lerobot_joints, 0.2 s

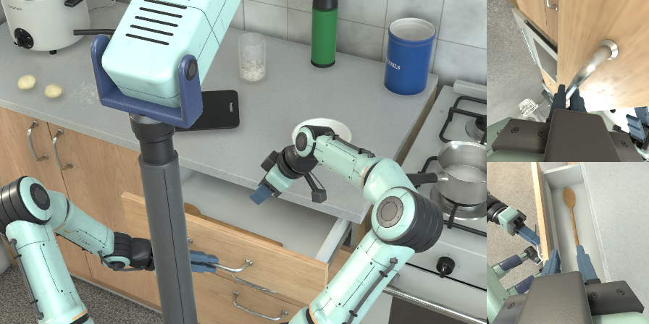R joints 85 20 101 109 -19 48 -44, 356 -159 960, 30 48 -83, 85 -53 1, 32. L joints 9 29 14 127 82 36 -44, 294 -33 805, 14 -88 -46, 52 -32 79, 12. Torso joints 237. Camera -738 -90 1987, 76 -2 -65, -6 -100 -4
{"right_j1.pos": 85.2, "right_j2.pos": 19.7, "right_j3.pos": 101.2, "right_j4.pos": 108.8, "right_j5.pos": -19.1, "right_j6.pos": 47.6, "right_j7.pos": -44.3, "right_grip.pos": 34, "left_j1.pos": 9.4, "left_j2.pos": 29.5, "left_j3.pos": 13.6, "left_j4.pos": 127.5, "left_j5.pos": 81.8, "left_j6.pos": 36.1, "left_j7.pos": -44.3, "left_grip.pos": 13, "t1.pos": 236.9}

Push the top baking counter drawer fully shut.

{"right_j1.pos": 97.8, "right_j2.pos": 23.2, "right_j3.pos": 116.2, "right_j4.pos": 103.4, "right_j5.pos": -19.6, "right_j6.pos": 59.3, "right_j7.pos": -44.6, "right_grip.pos": 34, "left_j1.pos": 3.4, "left_j2.pos": 36.2, "left_j3.pos": 13.2, "left_j4.pos": 114.1, "left_j5.pos": 76.6, "left_j6.pos": 33.8, "left_j7.pos": -33.1, "left_grip.pos": 1, "t1.pos": 236.8}
